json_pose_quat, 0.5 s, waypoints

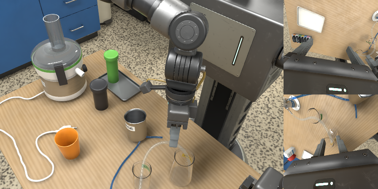R 417 93 148, 19 14 -97, -76 -61 -23, 36. L 511 368 252, 0 0 -100, 0 -100 0, 110. Camera 761 315 722, -49 -49 -72, -71 70 1
{"right": {"position": [0.417, 0.093, 0.148], "rotation": [0.103, -0.895, 0.431, -0.054], "gripper": 0.036}, "left": {"position": [0.511, 0.368, 0.252], "rotation": [0.000, 1.000, 0.000, 0.000], "gripper": 0.110}}

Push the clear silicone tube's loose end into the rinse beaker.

{"right": {"position": [0.421, 0.098, 0.126], "rotation": [0.104, -0.895, 0.431, -0.054]}, "left": {"position": [0.511, 0.367, 0.252]}}
